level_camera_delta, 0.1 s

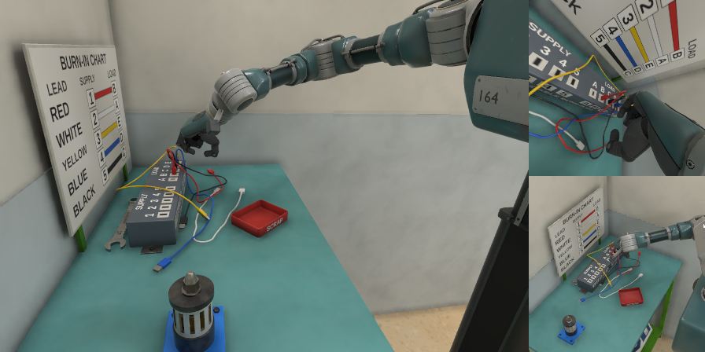R -157 262 748, 3 92 40, -98 -5 20, 13, tips 17 27 106, 17 67 108, 7 43 74, -10 40 66, -21 39 60. Base. Camera 1194, 2 39 92, 100 -4 0

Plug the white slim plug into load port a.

R513501511482504502501t499500500i500500500m500500499r500500500l500500500 B500500500
